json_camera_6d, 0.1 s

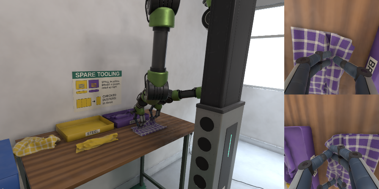R 83 175 1316, -24 87 42, 67 47 -58, 0, tips 0 -6 144, 12 4 146, -12 4 146. L -22 225 1224, -1 98 18, -66 -14 74, 4, tips 0 12 140, 12 -9 143, -12 -9 143. Base. Camera 1344, 4 -98 -21
{"right": {"position": [0.083, 0.175, 1.316], "rotation": [0.700, -0.140, 0.700, 0.671, 0.465, -0.578], "gripper": 0.000, "thumb": [0.000, -0.006, 0.144], "index": [0.012, 0.004, 0.146], "middle": [-0.012, 0.004, 0.146]}, "left": {"position": [-0.022, 0.225, 1.224], "rotation": [-0.755, 0.114, -0.645, -0.655, -0.141, 0.742], "gripper": 0.004, "thumb": [0.000, 0.012, 0.140], "index": [0.012, -0.009, 0.143], "middle": [-0.012, -0.009, 0.143]}, "base": [0.000, 0.000, 0.000]}

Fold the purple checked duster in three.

{"right": {"position": [0.083, 0.175, 1.316], "rotation": [0.701, -0.140, 0.699, 0.670, 0.466, -0.578], "gripper": 0.000, "thumb": [0.000, 0.017, 0.131], "index": [0.012, -0.015, 0.136], "middle": [-0.012, -0.015, 0.136]}, "left": {"position": [-0.036, 0.222, 1.232], "rotation": [-0.792, 0.105, -0.602, -0.611, -0.115, 0.784], "gripper": 0.028, "thumb": [0.000, 0.023, 0.146], "index": [0.012, -0.022, 0.146], "middle": [-0.012, -0.022, 0.146]}, "base": [0.000, 0.000, 0.000]}
